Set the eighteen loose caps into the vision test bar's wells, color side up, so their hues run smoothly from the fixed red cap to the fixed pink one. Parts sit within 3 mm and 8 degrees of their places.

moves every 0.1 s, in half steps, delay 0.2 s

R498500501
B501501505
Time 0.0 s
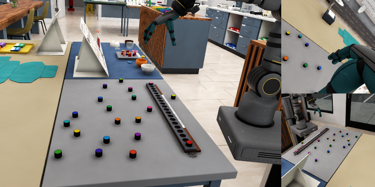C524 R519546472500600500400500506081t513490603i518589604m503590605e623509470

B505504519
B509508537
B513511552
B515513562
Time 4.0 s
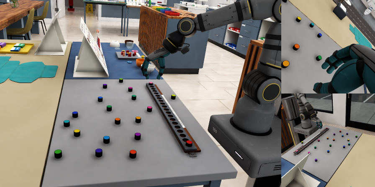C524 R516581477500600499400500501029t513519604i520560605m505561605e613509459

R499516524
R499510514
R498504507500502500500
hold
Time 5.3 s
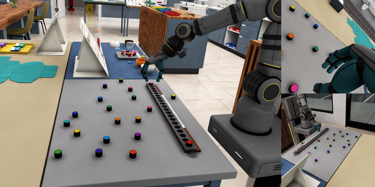C524 R516585482500600500400500505030t513518604i520561605m505561605e611509459

R500550500e500548500
R500562500e497552500
R500560500e497552500
R498558501e497552500
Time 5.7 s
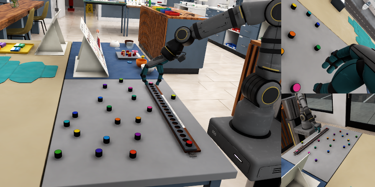C524 R516591482500600500400500505030t513518604i520561605m505561605e610516459

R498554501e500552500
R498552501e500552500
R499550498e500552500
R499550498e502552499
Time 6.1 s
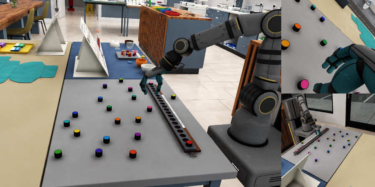C524 R516601482500600500400500505030t513518604i520561605m505561605e610525459

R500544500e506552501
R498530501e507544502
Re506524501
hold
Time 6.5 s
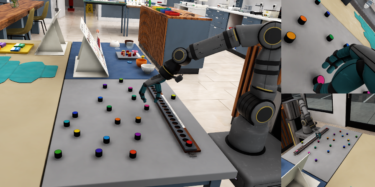C524 R516610482500600500400500505030t513518604i520561605m505561605e610534459

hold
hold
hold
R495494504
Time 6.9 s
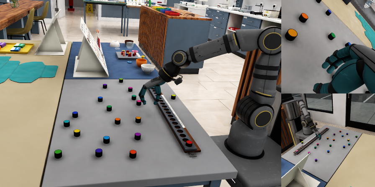C524 R516610482500600500400500505030t513518604i520561605m505561605e611535459

R489488512
R479482525
R470484536
R460490546501502502500
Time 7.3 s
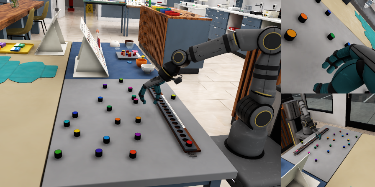C524 R515609483500600500400500505030t513518604i520561605m505561605e609535459

R457500549
R462508545
R468512537
R478514526500502500500
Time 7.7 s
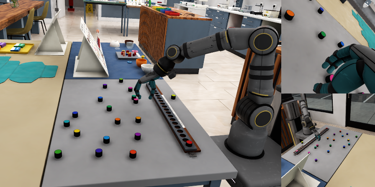C524 R508608492500600500400500505030t513518604i520561605m505561605e599535458

R486512517
R492510509
hold
hold
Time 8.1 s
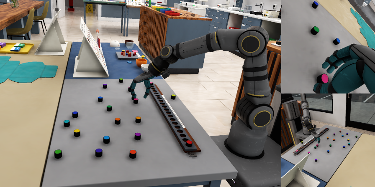C524 R506610496500600500400500506030t513518604i520561605m505561605e594537457

R498502501
hold
hold
hold
